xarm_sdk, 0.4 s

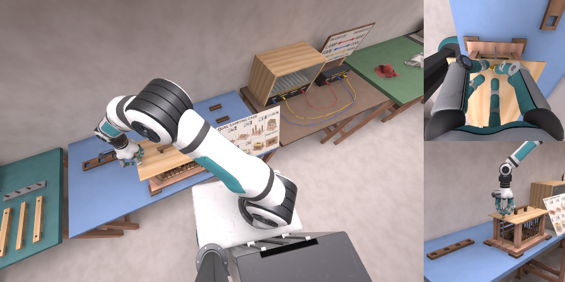R 408 484 246, 0 0 -100, 78 -63 0, 39, tips 0 -28 146, 15 -6 146, 22 30 146, -9 14 146, -27 -9 146. Base. Camera 6 175 1004, 49 -10 -87, -19 -98 0
arm.set_servo_cartesian([408.2, 484.5, 246.5, -180.0, 0.0, 51.2])
arm.set_gripper_position(208)
arm.move_thumb(0.0, -28.4, 146.5)
arm.move_index(14.6, -5.7, 145.9)
arm.move_middle(21.6, 29.7, 146.2)
arm.move_ring(-8.7, 14.3, 146.3)
arm.move_little(-26.9, -9.1, 146.4)
base.move(0.0, 0.0, 0.0)

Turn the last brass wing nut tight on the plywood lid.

arm.set_servo_cartesian([409.8, 480.5, 246.3, -180.0, 0.1, 98.4])
arm.set_gripper_position(206)
arm.move_thumb(0.0, -28.0, 146.5)
arm.move_index(15.5, -4.9, 146.6)
arm.move_middle(22.0, 29.7, 145.5)
arm.move_ring(-9.3, 13.3, 146.7)
arm.move_little(-26.4, -8.7, 146.5)
base.move(-0.1, 0.1, 0.0)
